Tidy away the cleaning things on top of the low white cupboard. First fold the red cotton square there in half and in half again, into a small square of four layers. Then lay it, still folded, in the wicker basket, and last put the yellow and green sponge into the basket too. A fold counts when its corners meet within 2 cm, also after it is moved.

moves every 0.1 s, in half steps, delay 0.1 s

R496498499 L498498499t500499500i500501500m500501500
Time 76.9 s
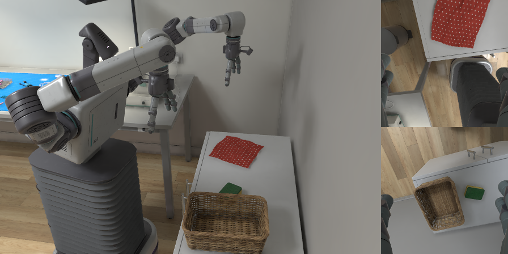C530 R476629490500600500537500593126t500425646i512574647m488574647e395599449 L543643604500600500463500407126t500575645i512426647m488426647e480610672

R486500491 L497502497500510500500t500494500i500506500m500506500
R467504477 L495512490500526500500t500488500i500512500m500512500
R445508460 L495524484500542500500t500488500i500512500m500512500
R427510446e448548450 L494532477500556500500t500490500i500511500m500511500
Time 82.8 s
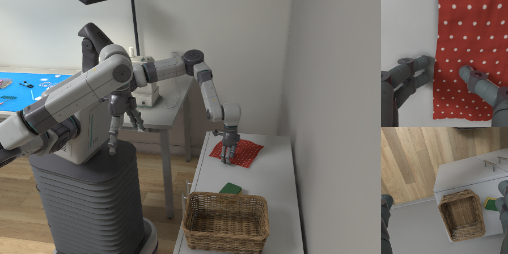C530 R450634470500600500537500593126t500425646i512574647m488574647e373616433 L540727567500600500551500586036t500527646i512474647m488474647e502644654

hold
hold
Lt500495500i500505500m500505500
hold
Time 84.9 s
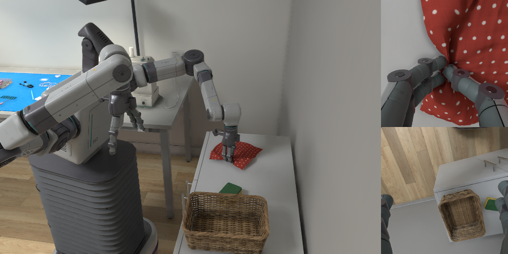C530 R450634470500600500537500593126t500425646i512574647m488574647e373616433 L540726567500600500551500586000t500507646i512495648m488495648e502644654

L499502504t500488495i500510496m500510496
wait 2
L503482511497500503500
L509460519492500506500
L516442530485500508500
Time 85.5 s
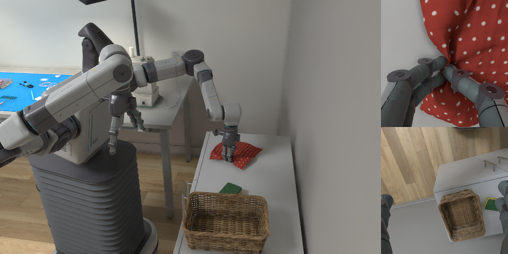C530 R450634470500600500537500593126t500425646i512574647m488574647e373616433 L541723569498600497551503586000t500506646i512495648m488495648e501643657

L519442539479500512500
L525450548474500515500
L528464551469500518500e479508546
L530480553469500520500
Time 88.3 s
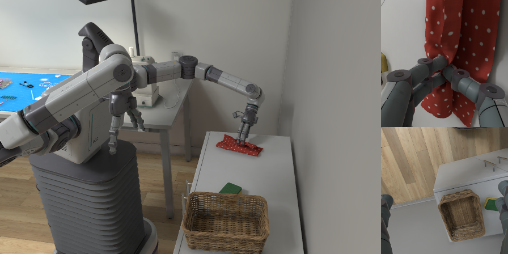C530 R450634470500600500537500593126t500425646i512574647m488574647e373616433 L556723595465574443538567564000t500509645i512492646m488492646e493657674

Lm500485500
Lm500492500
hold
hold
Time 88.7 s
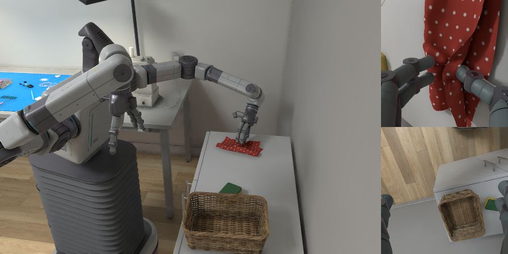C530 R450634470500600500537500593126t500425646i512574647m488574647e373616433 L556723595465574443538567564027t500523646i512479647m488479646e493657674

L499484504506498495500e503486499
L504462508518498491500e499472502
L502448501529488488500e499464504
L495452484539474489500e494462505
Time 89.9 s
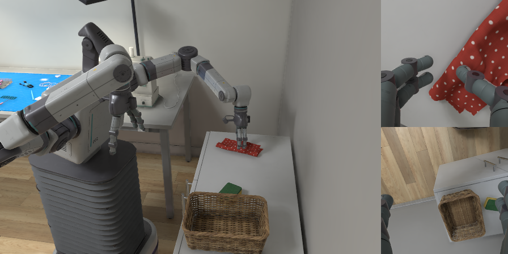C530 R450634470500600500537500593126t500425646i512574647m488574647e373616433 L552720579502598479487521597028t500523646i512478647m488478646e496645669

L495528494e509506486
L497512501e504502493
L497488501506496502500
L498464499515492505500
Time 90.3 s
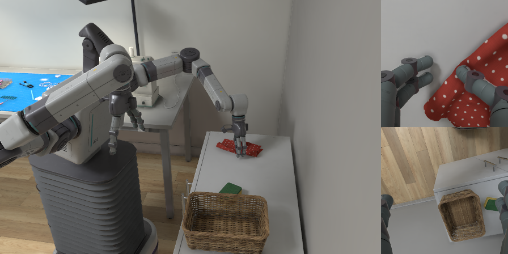C530 R450634470500600500537500593126t500425646i512574647m488574647e373616433 L552725578503598480484520597028t500523645i512478647m488478646e496645668

L511446497524478505500
L529442501527460506500
L547454504521444507500
L561474506511436505500e517484438
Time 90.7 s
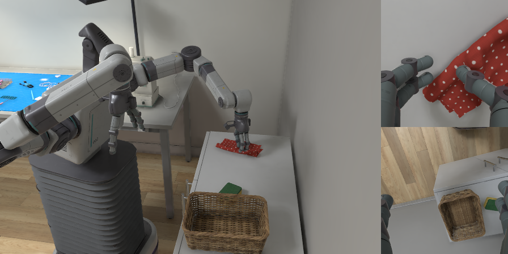C530 R450634470500600500537500593126t500425646i512574647m488574647e373616433 L557715578501600498458502591028t500523645i512478647m488478646e500640657

L566492510503434503500
L566496510500434500500
L560500510501438498500
L548498507501452498500
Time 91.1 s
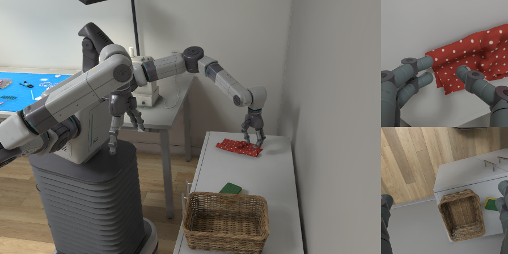C530 R450634470500600500537500593126t500425646i512574647m488574647e373616433 L570714580499600500425500566028t500523645i512478647m488478646e503640648

L530496503500470500500
L512498502500486500500
hold
hold
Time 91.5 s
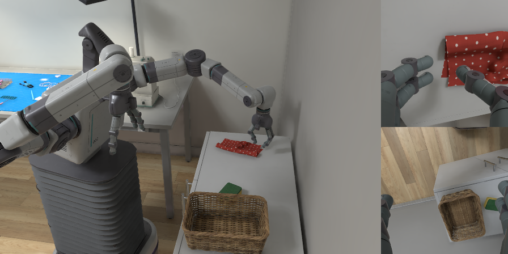C530 R450634470500600500537500593126t500425646i512574647m488574647e373616433 L575714580499600500413499550028t500523645i512478647m488478646e503641644

hold
hold
L496508492
L492522485
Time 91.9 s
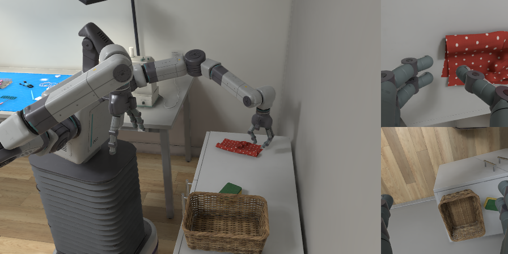C530 R450634470500600500537500593126t500425646i512574647m488574647e373616433 L575715580500600500413500550028t500523645i512478647m488478646e504641644

L489532480e505512476
L491534482
L493532489
L496528492
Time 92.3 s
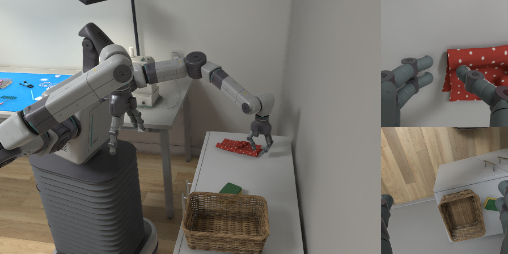C530 R450634470500600500537500593126t500425646i512574647m488574647e373616433 L574723576500600500414500550028t500523645i512478647m488478646e504643641

L497518491
L493510487
L494502486
L495498484
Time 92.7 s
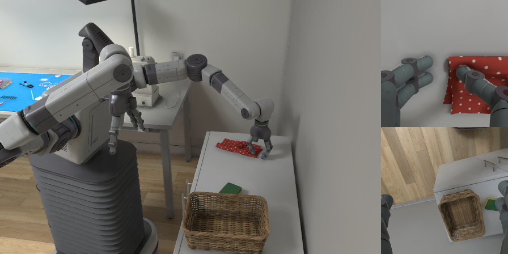C530 R450634470500600500537500593126t500425646i512574647m488574647e373616433 L573725573500600500414500550028t500523645i512478647m488478646e505645639

L495498484
L494500486
L496498492
hold
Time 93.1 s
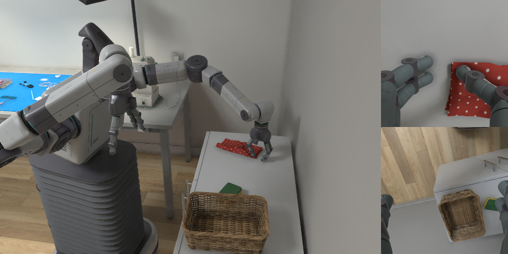C530 R450634470500600500537500593126t500425646i512574647m488574647e373616433 L573726570500600500414500550028t500523645i512478647m488478646e505645637

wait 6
L497498501
L497498497
L495500496
L496502499
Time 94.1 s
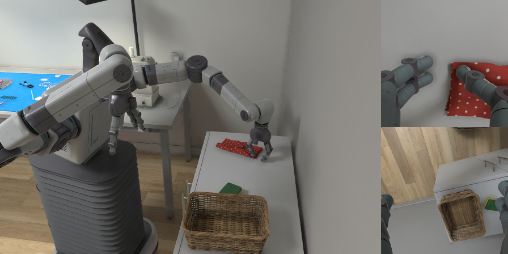C530 R450634470500600500537500593126t500425646i512574647m488574647e373616433 L572726569500600500414500550028t500523645i512478647m488478646e505646637

L497502501
L497496501
L497480501
L499464504e500486494
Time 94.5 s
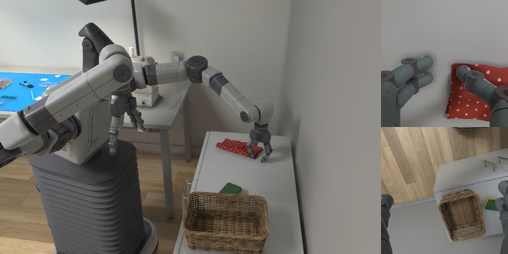C530 R450634470500600500537500593126t500425646i512574647m488574647e373616433 L572725569500600500414500550028t500523645i512478647m488478646e505645637

L499454510e498480499
L500456521e498484508
L502468534e497492518
L501482544e497496524
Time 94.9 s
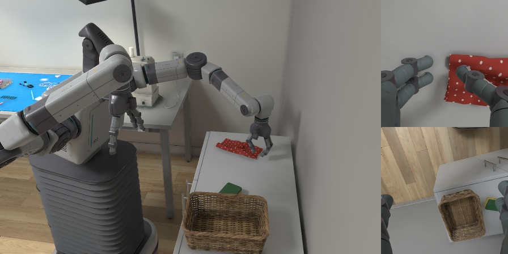C530 R450634470500600500537500593126t500425646i512574647m488574647e373616433 L573718572500600500413500550028t500523645i512478647m488478646e504641640

L502488547e497500524
L503490539e497500518
L501492523
L497496510
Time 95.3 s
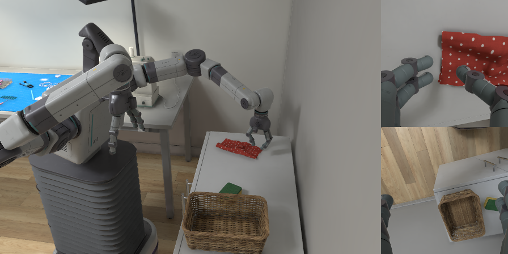C530 R450634470500600500537500593126t500425646i512574647m488574647e373616433 L573716580500600500414500550028t500523645i512478647m488478646e503640646

hold
hold
L499514504
L500530506
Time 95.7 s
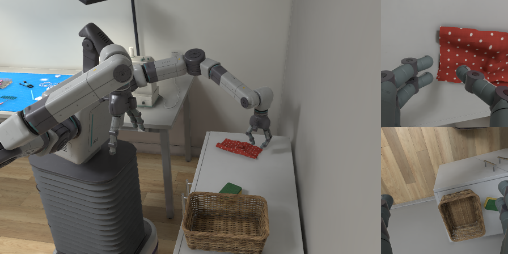C530 R450634470500600500537500593126t500425646i512574647m488574647e373616433 L573717581500600500414500550028t500523645i512478647m488478646e503641646

L500542506
L499538504
L497530501
L497520501
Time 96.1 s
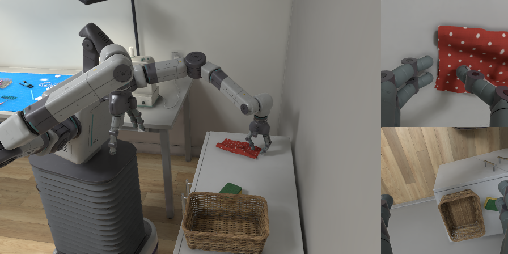C530 R450634470500600500537500593126t500425646i512574647m488574647e373616433 L574726581500600500414500550028t500523645i512478647m488478646e504645646

hold
L497502501
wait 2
Lt500497500i500503500m500502500
Lt500495500i500505500m500505500
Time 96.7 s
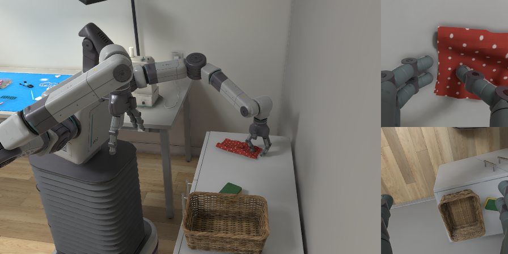C530 R450634470500600500537500593126t500425646i512574647m488574647e373616433 L574726581500600500414500550028t500523645i512478647m488478646e504645646

hold
Lt500495500i500505500m500505500
Lt500495500i500505500m500505500
Lt500495500i500505500m500505500
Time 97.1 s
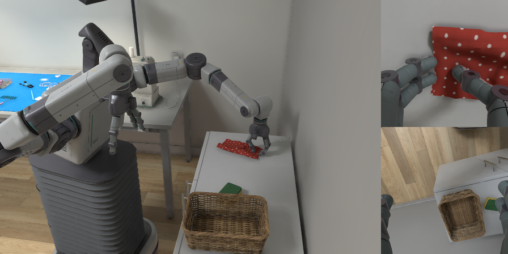C530 R450634470500600500537500593126t500425646i512574647m488574647e373616433 L573726581500600500414500550016t500517645i512484647m488484646e504645646

Lt500495500i500505500m500505500
Lt500495500i500506500m500505500
L497500501t500495500i500506500m500505500
L497502501t500496500i500506500m500505500
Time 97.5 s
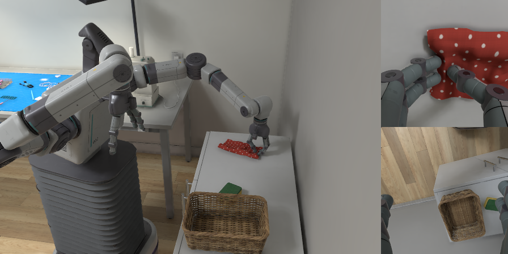C530 R450634470500600500537500593126t500425646i512574647m488574647e373616433 L573726581500600500414500550004t500511645i512490647m488490647e504645646

Lt500496500i500506500m500505500
Lt500496500i500506500m500505500
Lt500496500i500506500m500505500
L497504503t500495500i500507499m500506499
Lt500498499i500503499m500503499
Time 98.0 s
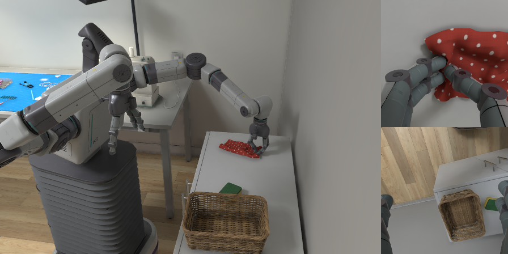C530 R450634470500600500537500593126t500425646i512574647m488574647e373616433 L574726581500600500414500550000t500508647i512495648m488494648e504645646

L497504503t500494497i500506497m500506497
Lt500490495i500509496m500508496
Lt500489495i500510496m500509496
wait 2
L492482506
L486460510
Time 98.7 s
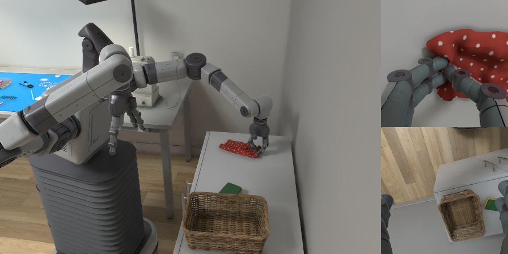C530 R450634470500600500537500593126t500425646i512574647m488574647e373616433 L573726582499600500414499550000t500508646i512496647m488495647e504645646

L481438513499500497500
L472430514497500495500
L467432517495500494500e482470543
L464438522494500492500e478472550
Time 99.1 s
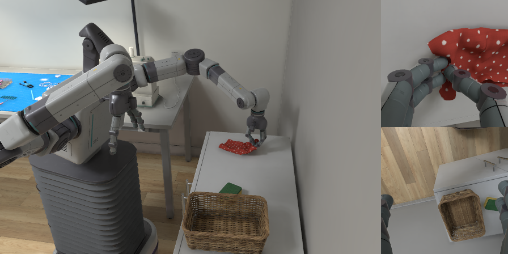C530 R450634470500600500537500593126t500425646i512574647m488574647e373616433 L569714584502600499414503550000t500508646i512496647m488495647e500639655

L456446528492500485500
L448456532489500480500
L443476535486500477500
L443492535484500472500
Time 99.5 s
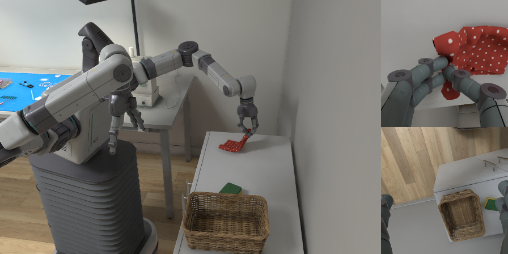C530 R450634470500600500537500593126t500425646i512574647m488574647e373616433 L559704590516598491415519549000t500508646i512496647m488495647e492637674

L442512532482500469500
L445524529482500471500
L452532525484500476500
L465528518488500484500
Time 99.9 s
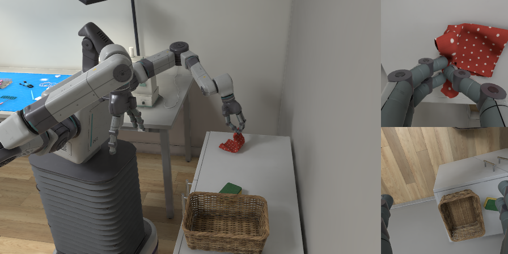C530 R450634470500600500537500593126t500425646i512574647m488574647e373616433 L549708596534592480420540546000t500507646i512496647m488495647e478646692

L481518509494500492500
hold
hold
hold
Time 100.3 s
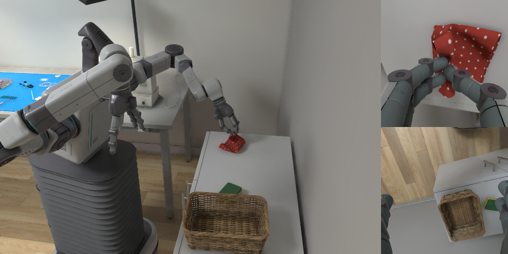C530 R450634470500600500537500593126t500425646i512574647m488574647e373616433 L546711597539589477423545544000t500507646i512496647m488495647e475649695

L497496501
Li500497500
hold
Li500497500
Li500497500
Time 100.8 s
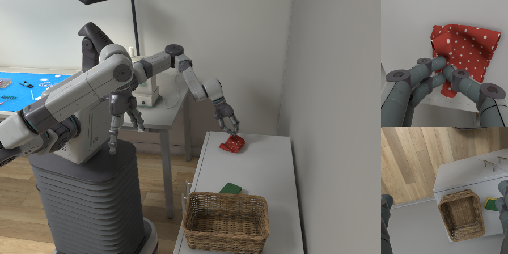C530 R450634470500600500537500593126t500425646i512574647m488574647e373616433 L546711597539589477423545544000t500506645i512492648m488495647e475649695

Li500497500
Lt500491496i500496500
Li500496500
Li500495501
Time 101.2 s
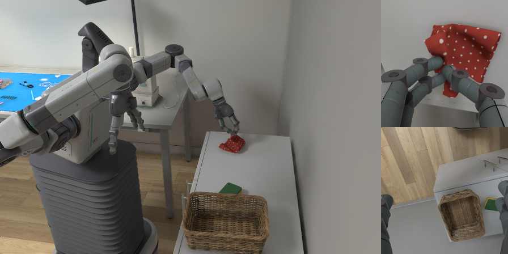C530 R450634470500600500537500593126t500425646i512574647m488574647e373616433 L546711597539589477423545544000t500505645i512488648m488494647e475648695

Li500495501
Li500495501
Li500495501
Li500495500
